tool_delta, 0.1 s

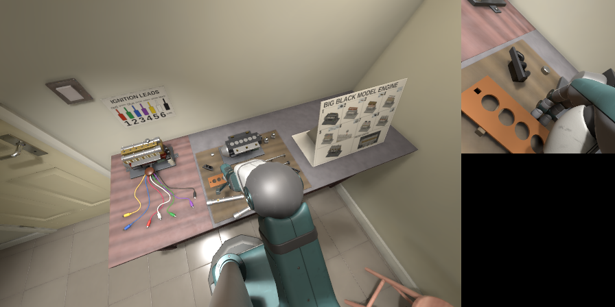R -24 807 321, 0 100 2, -33 -2 94, 55, tips 15 11 124, 24 81 125, 7 80 125. Base. Head 71 60. Camera 1709, 0 87 50, 100 0 0

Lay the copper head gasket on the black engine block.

R500500496500500500497t500502500i500500500m500499500 B500500500 E499500
